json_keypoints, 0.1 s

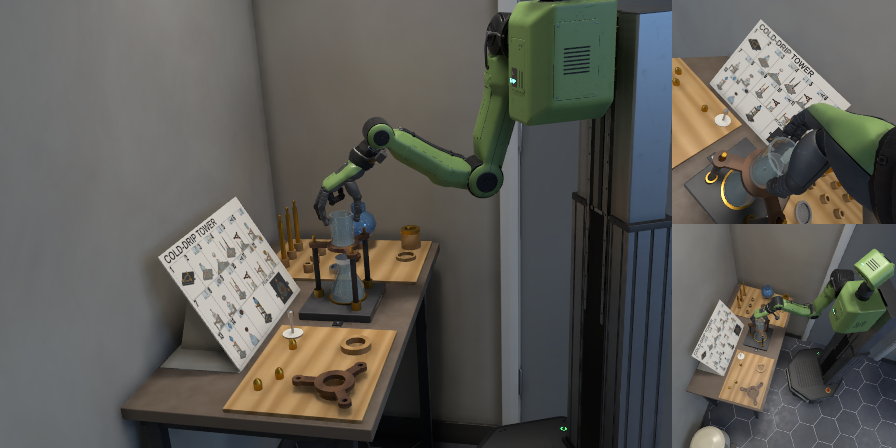R 501 -187 222, 0 0 -100, 99 -12 0, 57, tips 15 10 125, 24 83 126, 6 82 125, -10 43 56. Base. Camera 719 1469 780, -12 -94 -32, -99 15 -8
{"arm": {"points": [501.3, -187.3, 342.5, 462.8, -182.4, 222.5, 539.6, -191.9, 222.4], "thumb": [14.5, 10.1, 124.5], "index": [24.1, 82.7, 125.7], "middle": [6.1, 82.3, 125.5], "ring": [-9.9, 42.7, 55.7]}, "base": [0.0, 0.0, 0.000]}

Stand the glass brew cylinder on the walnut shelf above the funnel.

{"arm": {"points": [501.1, -186.9, 342.7, 455.3, -181.3, 222.7, 546.9, -192.8, 222.7], "thumb": [14.5, 3.1, 124.5], "index": [24.0, 90.3, 125.7], "middle": [6.2, 89.9, 125.5], "ring": [-9.9, 39.7, 61.7]}}
